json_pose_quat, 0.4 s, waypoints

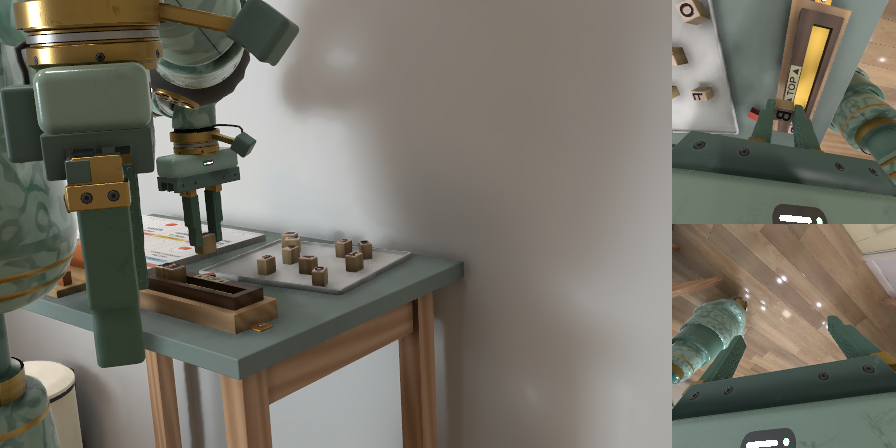R 246 -652 245, 0 0 -100, 0 -100 0, 110. L 316 98 105, 1 0 -100, -82 -57 -1, 24. Base. Camera 277 -1081 373, 19 96 -22, 98 -20 -6
{"right": {"position": [0.246, -0.652, 0.245], "rotation": [0.000, 1.000, 0.000, 0.000], "gripper": 0.110}, "left": {"position": [0.316, 0.098, 0.105], "rotation": [0.001, -0.886, 0.464, -0.006], "gripper": 0.024}, "base": [0.000, 0.000, 0.000]}

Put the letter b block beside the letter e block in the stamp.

{"right": {"position": [0.247, -0.652, 0.245]}, "left": {"position": [0.282, 0.089, 0.078], "rotation": [-0.006, -0.895, 0.446, -0.004], "gripper": 0.000}}
